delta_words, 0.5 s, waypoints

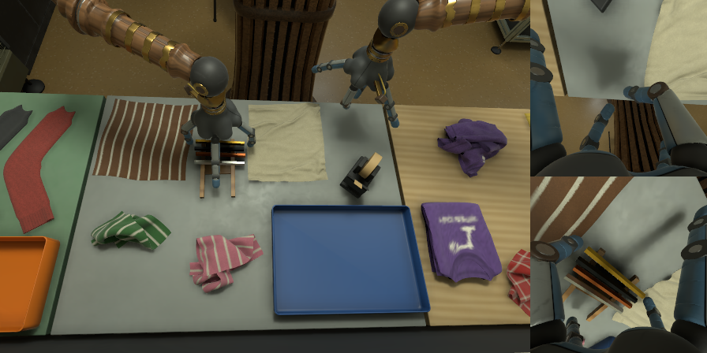R -85 771 423, 1 100 -1, 100 -1 -1, 164, tips 0 -92 179, 144 0 160, 0 91 179, -146 0 158. L 315 695 543, 0 100 0, -64 0 -77, 32, tips 0 26 179, 146 0 157, 0 -26 179, -146 0 157. Base. Camera 800, 6 93 37, 100 -7 0

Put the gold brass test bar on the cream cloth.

R right 0 close 22t500511501i499500501m500485500r503500502 L right 0 open 1t500500500i500500500m500500500r500500500 B500500500
